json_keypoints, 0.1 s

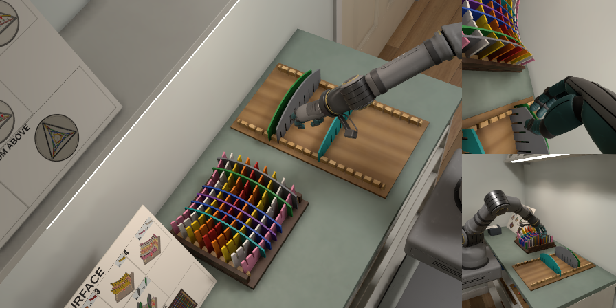R 508 42 170, 20 -24 -95, 87 49 6, 13, tips 12 26 104, 18 51 105, 4 52 105. Base. Camera 9 821 1453, 40 -39 -83, -82 -55 -14
{"arm": {"points": [484.8, 70.4, 284.5, 494.2, 34.2, 169.3, 522.5, 50.1, 171.2], "thumb": [12.1, 26.3, 104.5], "index": [18.0, 51.4, 105.2], "middle": [3.7, 51.5, 104.8]}, "base": [0.0, 0.0, 0.000]}

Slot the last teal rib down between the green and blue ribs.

{"arm": {"points": [481.3, 30.8, 284.2, 483.0, -7.2, 169.3, 513.7, 2.9, 170.9], "thumb": [12.2, 26.2, 104.5], "index": [18.0, 50.9, 105.2]}, "base": [0.0, -0.2, 0.000]}
